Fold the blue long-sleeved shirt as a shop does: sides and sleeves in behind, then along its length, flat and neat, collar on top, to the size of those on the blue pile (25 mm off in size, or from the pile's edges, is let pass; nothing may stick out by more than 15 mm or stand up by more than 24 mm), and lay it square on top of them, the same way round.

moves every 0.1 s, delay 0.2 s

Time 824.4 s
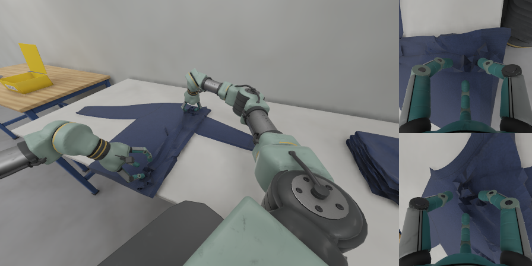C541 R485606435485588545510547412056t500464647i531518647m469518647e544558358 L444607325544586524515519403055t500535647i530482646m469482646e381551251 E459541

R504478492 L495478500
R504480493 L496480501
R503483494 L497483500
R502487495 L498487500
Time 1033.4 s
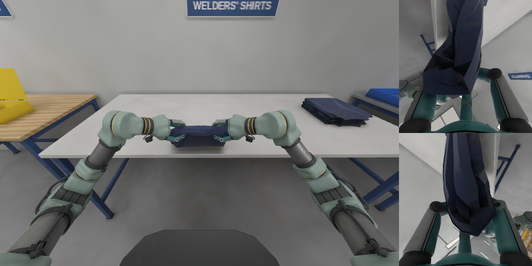C536 R513581367431546556437501422007t500492645i518510649m494500646e596598300 L478581366567546558435498576005t500509646i515491648m494501646e399601299 E500536

R500490498 L499490498497500500500
hold
hold
hold
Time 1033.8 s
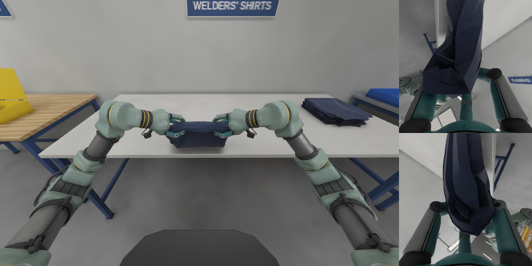C536 R513577366431549553437497422007t500492645i518510649m494500646e596594303 L479577366567549555435503576005t500509646i515491648m494501646e399596301 E500536

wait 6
R501497499499500500500 L500497498
R501496499 L500496498499500500500
R501494499498500500500 L500494499498500500500
R500492499497500500500 L500492499497500500500
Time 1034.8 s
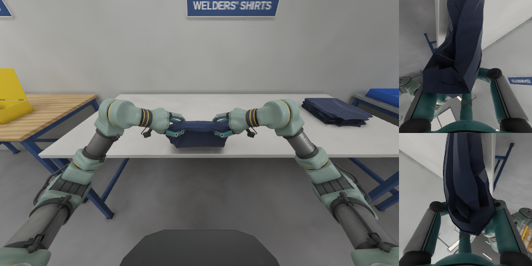C536 R513577366431550553438496422007t500492645i518510649m494500646e596593303 L478577366567550555435504576005t500509646i515491648m494501646e399595302 E500536

R500489499496500500500 L500489499496500500500
R500487500495500499500 L500487499495500500500
R501485500495500499500 L500484499495501500500
R501484500494500500500 L499484500494501500500
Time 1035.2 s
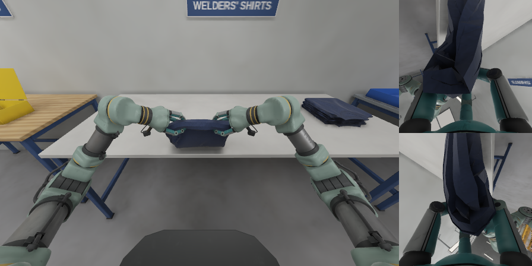C536 R513575366431551551438494422007t500492645i518510649m494500646e595591305 L478575366567551553435506576005t500509646i515491648m494501646e399593303 E500536

R501483500494501500500 L499482500494500500500
R500482500494501500500 L500482500493500500500
R500481499494500500500 L500481499494500500500
R500481499493500500500 L500481499493500500500
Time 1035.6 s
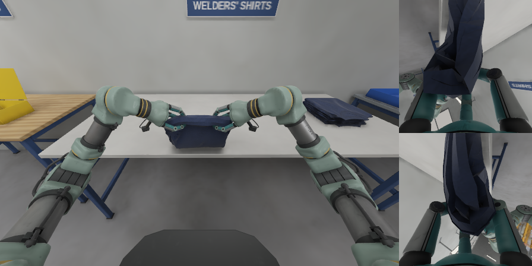C536 R513571367431554548438489423007t500492645i518510649m494500646e595585307 L478570366568555550436511576005t500509646i515491648m494501646e400587306 E500536

R501481499493500500500 L499481499493500500500
R500481499493500500500 L499481499493500500500
R500481499494500500500 L499480499494500500500
R500481499494500500500 L500480498495500500500
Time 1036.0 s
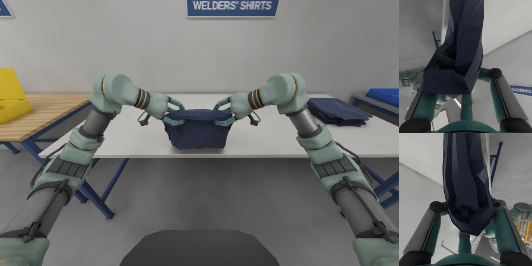C536 R513565367431558544437484424007t500492645i518510649m494500646e593579310 L479565366568558545436516575005t500509646i515491648m494501646e401581309 E500536

R501480499495500500500 L500480498495500500500
R501480499495500500500 L500481498496500500500
R501481499495500500500 L500481499495500500500
R500480498495500500500 L499481499496500500500
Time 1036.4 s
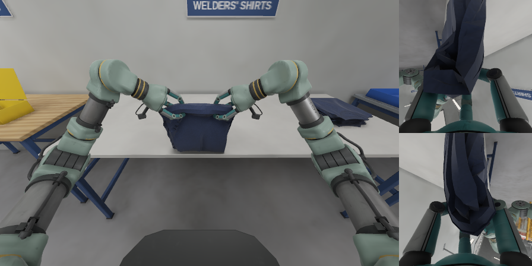C536 R517556367432561541436478426007t500492645i518510649m494500646e595569310 L483556367568561541437521574005t500509646i515491648m494501646e406571312 E500536

R500480498496500500500 L499480499495500500500
R500480498496500500500 L499480499495500500500
R500481499496500500500 L500480498495500500500
R500481499495500500500 L500480498496500500500
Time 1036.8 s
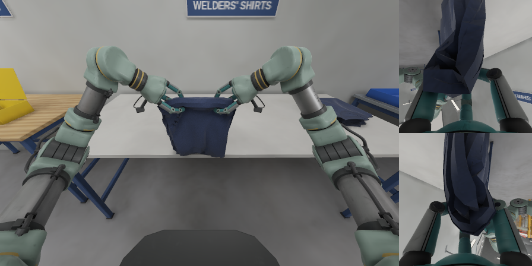C536 R517551367432563537436474427007t500492645i518510649m494500646e594563312 L482551367568563537437525573005t500509646i515491648m494501646e407565313 E500536

R501481499496500500500 L500481498496500500500
R501480499496500500500 L500481498497500500500
R501481498 L500481498497500500500
R500480497497500500500 L499481497497500500500
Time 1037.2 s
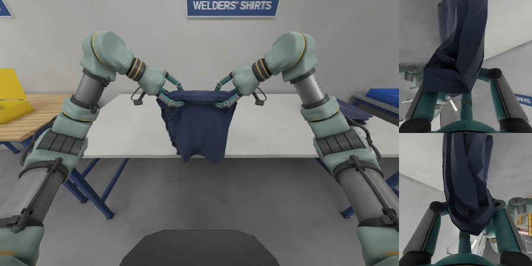C536 R517545367432565534436471429007t500492645i518510649m494500646e592557313 L483545366568565534437529572005t500509646i515491648m494501646e408558314 E500536

R500481496 L499481497
R500481496498500499500 L499482496498500500500
R500483496498500499500 L500483496498500500500
R500484496498500500500 L500484496
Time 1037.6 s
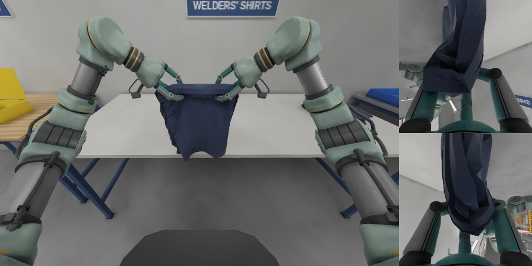C536 R517539366432566532436468430007t500492645i518510649m494500646e591551313 L483539366568566532437531571005t500509646i515491648m494501646e409553315 E500536

R501486496498500500500 L500486496498500500500
R501488496 L500488496
R501491497499500500500 L500491497
R500493497 L499493497
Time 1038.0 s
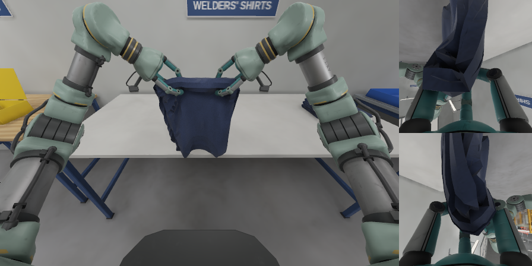C536 R517534365432567531436467430007t500492645i518510649m494500646e590547313 L483534365568567531437533570005t500509646i515491648m494501646e410548315 E500536

L499496498
hold
hold
hold
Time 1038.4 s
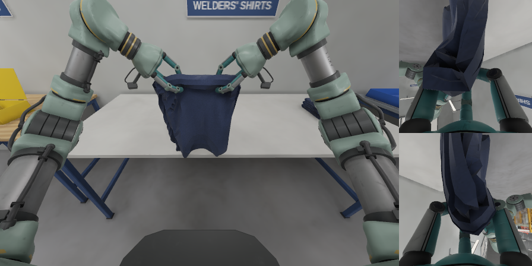C536 R517532365432567530436466431007t500492645i518510649m494500646e589545313 L483532365568567530437533570005t500509646i515491648m494501646e411546315 E500536

hold
hold
hold
hold
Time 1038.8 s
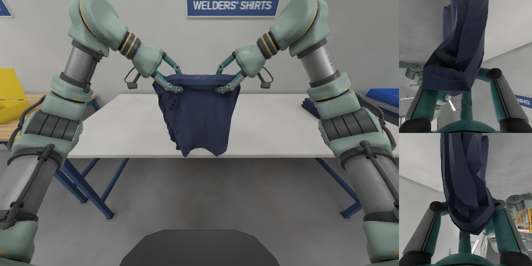C536 R517532365432567530436466431007t500492645i518510649m494500646e589545313 L483532365568567530437533570005t500509646i515491648m494501646e411546315 E500536

hold
hold
hold
hold
hold
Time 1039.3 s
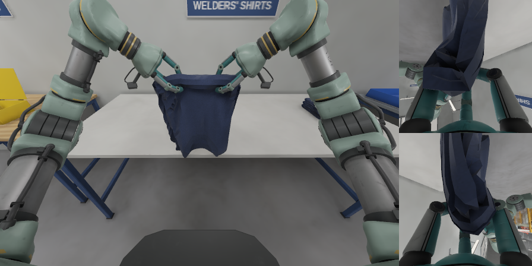C536 R517532365432567530436466431007t500492645i518510649m494500646e589545313 L483532365568567530437533570005t500509646i515491648m494501646e411546315 E500536

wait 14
B501497500
B502491500
B504483500
B506476500
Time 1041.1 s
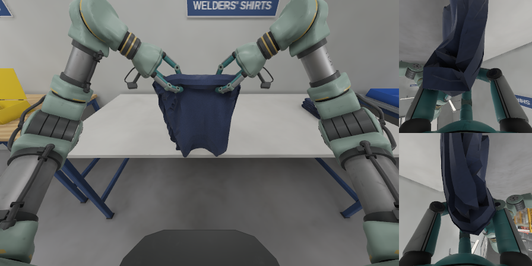C536 R517532365432567530436467431007t500492645i518510649m494500646e589545314 L483532365568567530437533570005t500509646i515491648m494501646e411546315 E500536

B508468500
B509461501
B511455501
B512449501
